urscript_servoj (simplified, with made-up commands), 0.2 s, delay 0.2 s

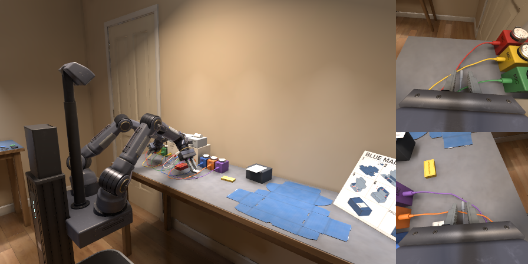R joints -22 46 -15 75 -48 81 120, 554 -268 62, -3 -64 -77, -100 5 0, 22. L joints -40 61 -41 66 -30 78 111, 580 205 63, 2 72 -69, 100 -3 0, 27. Torso joints 371. Base. Camera -435 -1155 560, 74 64 -20, 65 -76 1
right: servoj([-0.3755, 0.8106, -0.2690, 1.3032, -0.8366, 1.4087, 2.0893])
right: rq_move(205)
left: servoj([-0.6929, 1.0650, -0.7193, 1.1556, -0.5244, 1.3588, 1.9305])
left: rq_move(193)
set_torso([0.371])
set_base([0.000, 0.000, 0.0000])

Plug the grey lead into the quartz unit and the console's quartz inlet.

right: servoj([-0.3649, 0.8234, -0.2757, 1.3211, -0.8397, 1.3764, 2.1152])
right: rq_move(207)
left: servoj([-0.6848, 1.0763, -0.7182, 1.1775, -0.5275, 1.3226, 1.9406])
left: rq_move(200)
set_base([0.000, 0.000, 0.0001])
